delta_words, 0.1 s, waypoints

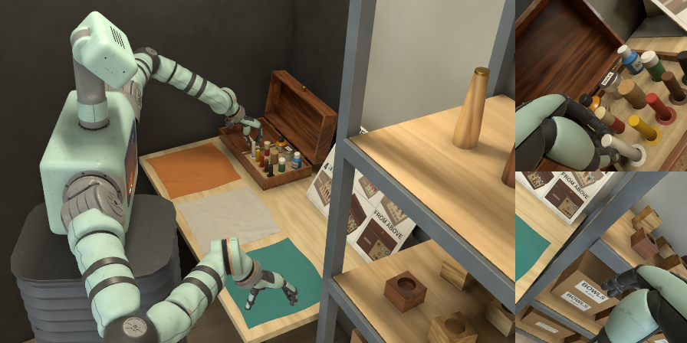R 32 1016 895, 0 100 0, 97 0 23, 81, tips 13 -10 103, 18 89 104, 3 90 105. L -10 1129 1726, 3 100 -3, -96 2 -29, 5, tips 12 -29 105, 18 -50 105, 3 -43 104. Base. Camera 1218, 0 59 81, 100 0 0

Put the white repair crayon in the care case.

R near 1 tipaway 0t500500500i500500500m500500500 L down 8 tipaway 0 close 5t502495499i500506498m500500500 B500500500
